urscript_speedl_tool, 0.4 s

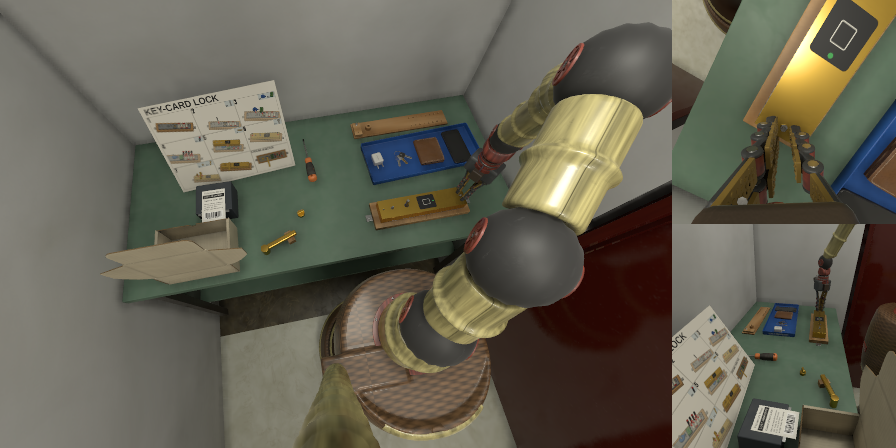R 431 865 480, 0 100 0, -71 0 71, 13. Base. Camera 939, 0 92 39, 100 0 0

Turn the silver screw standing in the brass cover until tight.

speedl(in_tool([0.000, 0.000, 0.000, 0.00, 0.00, -0.01]), a=5)
rq_move(254)
set_base([0.000, 0.000, 0.000])
